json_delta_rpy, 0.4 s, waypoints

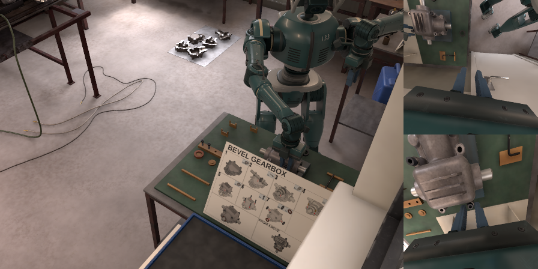R 642 -161 1015, 0 1 -100, 59 81 1, 19. L 448 81 1260, 0 -1 -100, -70 71 -1, 22. Base. Camera 1663 -472 2157, -72 0 -69, 1 100 -1

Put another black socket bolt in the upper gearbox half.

{"right": {"position": {"x": 0.1, "y": -0.3, "z": 23.7}}, "base": {"forward": -0.1, "left": 0.0, "turn_left": 0.0}}
